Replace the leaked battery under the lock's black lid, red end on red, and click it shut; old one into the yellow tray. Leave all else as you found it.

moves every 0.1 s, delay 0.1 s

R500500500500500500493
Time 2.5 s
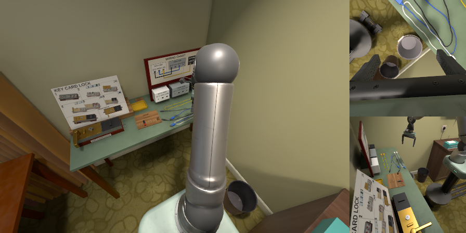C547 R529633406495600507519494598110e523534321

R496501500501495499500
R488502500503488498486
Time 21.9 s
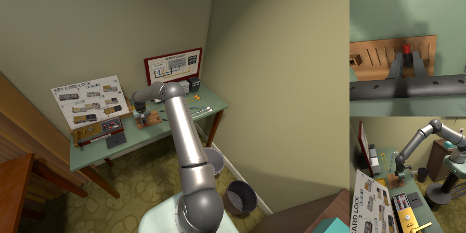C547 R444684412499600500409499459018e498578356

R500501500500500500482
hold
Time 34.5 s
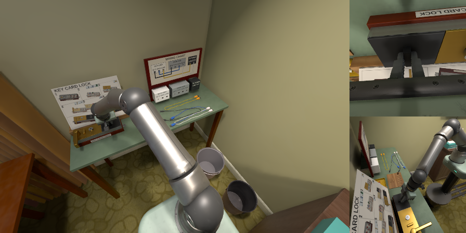C546 R390670400480590538411500454012e467571337

R500517500
R500511500
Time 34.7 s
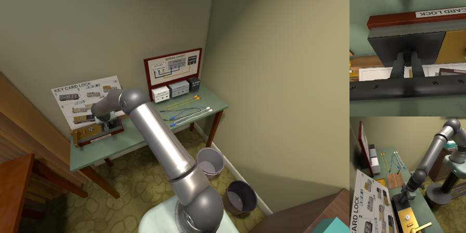C546 R389671400480590538411500454012e466571337

R500504500
R500501500
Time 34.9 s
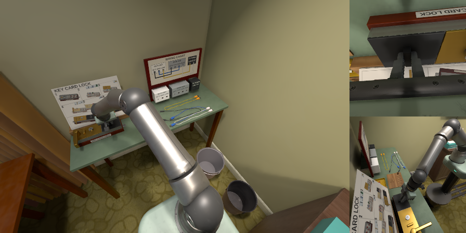C546 R390671400480590538411500454012e467571337

R500499500
hold
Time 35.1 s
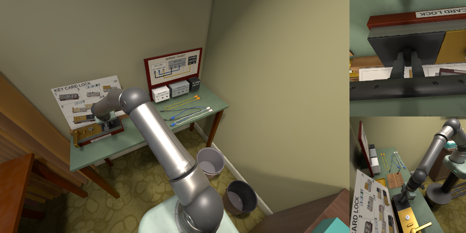C547 R390670400480590538411500454012e467571336

hold
R499499500499500500520
hold
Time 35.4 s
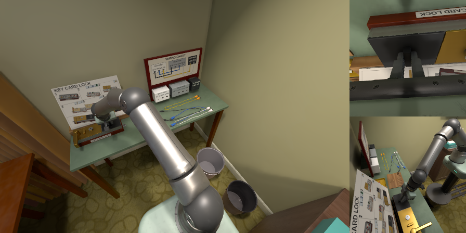C547 R390670400480590538411500454012e467570336

hold
hold
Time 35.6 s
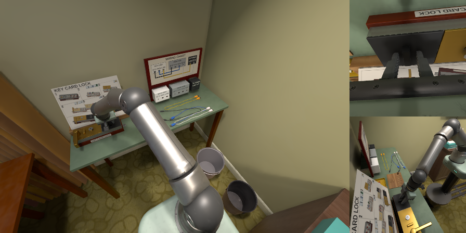C547 R390670400480590538411500454032e467571336

R501498499
R501494498
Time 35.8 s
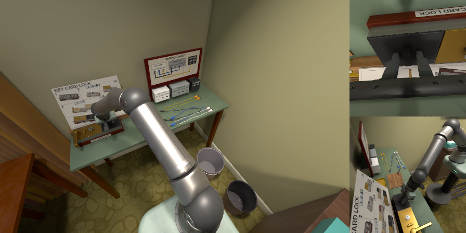C547 R390670400480591537411500454032e468570336

R502487496
R503479494
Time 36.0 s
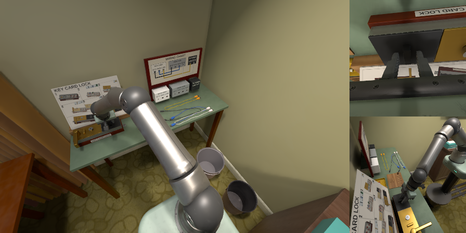C547 R390668399480591537411500454032e468570336

R504472493
R505469491e512480493
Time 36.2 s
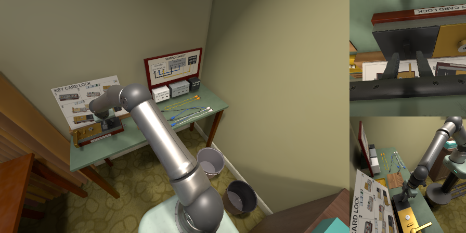C547 R391663398480591538411500454032e469566335

R504472492e511483494
R503480495e508488495
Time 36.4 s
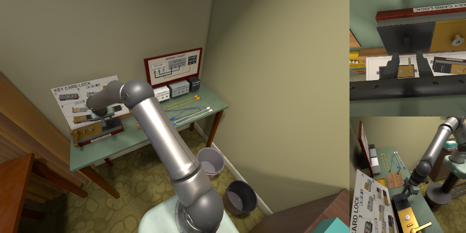C547 R392655396480591538411500454032e472561333

R501488497e504493497
hold
